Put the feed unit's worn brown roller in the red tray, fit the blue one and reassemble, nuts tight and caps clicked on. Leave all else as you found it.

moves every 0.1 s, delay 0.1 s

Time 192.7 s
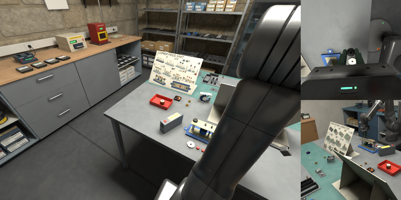C537 R600639324501600500447500415025e545513291

R500469535
R500484545
R501496546
R500502540
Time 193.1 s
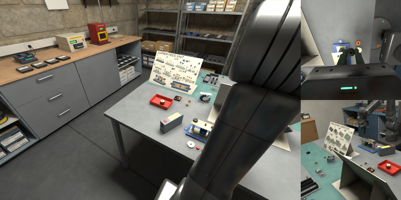C537 R600625338501600499447500415025e542513290

R500507528
R500509516
R500506507
R499502501
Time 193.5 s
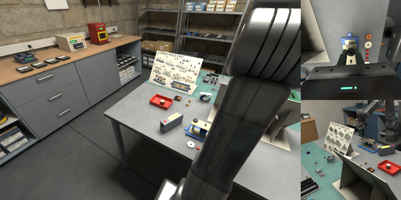C537 R600628351500600499447500415025e546515299

R499500499
hold
R500500499
R500502499
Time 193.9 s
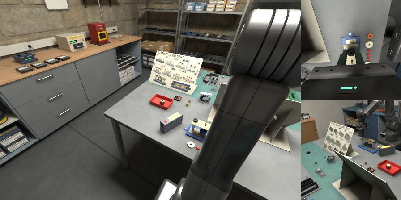C537 R600628351501600500447500415025e546515300

R500505499
R500506499
R500506499
R499506499
